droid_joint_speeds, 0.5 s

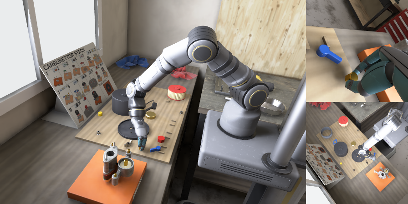R joints -32 47 -28 103 -119 -69 28, 397 142 851, 0 0 -100, -49 87 0, 3, tips 13 29 104, 13 53 105, 5 37 54. Torso joints 585. Base. Camera 209 779 1430, 21 -84 -49, -95 -29 9

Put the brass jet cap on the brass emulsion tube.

[-0.08, -0.29, -0.11, 0.04, -0.17, -0.14, 0.20, 1.00, 0.000, 0.000, 0.000, 0.000, 0.000, 0.000, 0.000, 0.002, -0.003, 0.000, 0.000, 0.000, 0.000]
